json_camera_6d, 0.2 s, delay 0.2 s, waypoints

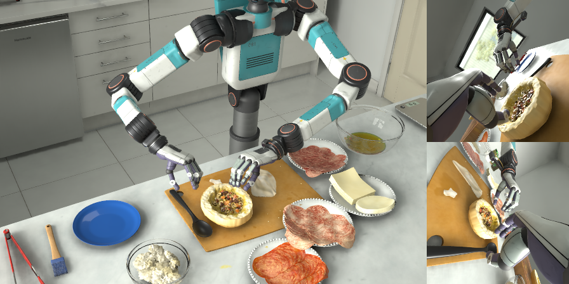R -82 130 1684, 15 98 15, 98 -12 -16, 44, tips 16 18 122, 21 77 123, 4 77 123, -12 78 120, -28 79 107. L 81 128 1694, -40 92 1, 72 31 62, 44, tips 16 -18 122, 21 -77 123, 4 -77 123, -12 -78 120, -28 -79 107. Camera 1158, 2 -83 -56
{"right": {"position": [-0.082, 0.130, 1.684], "rotation": [0.134, -0.173, 0.976, 0.980, -0.122, -0.156], "gripper": 0.044, "thumb": [0.016, 0.018, 0.122], "index": [0.021, 0.077, 0.123], "middle": [0.004, 0.077, 0.123], "ring": [-0.012, 0.078, 0.120], "little": [-0.028, 0.079, 0.107]}, "left": {"position": [0.081, 0.128, 1.694], "rotation": [-0.564, -0.251, 0.787, 0.725, 0.306, 0.617], "gripper": 0.044, "thumb": [0.016, -0.018, 0.122], "index": [0.021, -0.077, 0.123], "middle": [0.004, -0.077, 0.123], "ring": [-0.012, -0.078, 0.120], "little": [-0.028, -0.079, 0.107]}}

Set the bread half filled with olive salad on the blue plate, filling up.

{"right": {"position": [-0.053, 0.138, 1.656], "rotation": [-0.058, 0.000, 0.998, 0.996, -0.065, 0.058], "gripper": 0.043, "thumb": [0.017, 0.019, 0.122], "index": [0.021, 0.077, 0.123], "middle": [0.004, 0.077, 0.122], "ring": [-0.012, 0.078, 0.120], "little": [-0.028, 0.079, 0.107]}, "left": {"position": [0.081, 0.128, 1.694], "rotation": [-0.564, -0.251, 0.787, 0.725, 0.306, 0.617], "gripper": 0.044, "thumb": [0.015, -0.018, 0.122], "index": [0.021, -0.077, 0.123], "middle": [0.004, -0.077, 0.123], "ring": [-0.012, -0.078, 0.120], "little": [-0.028, -0.079, 0.108]}}
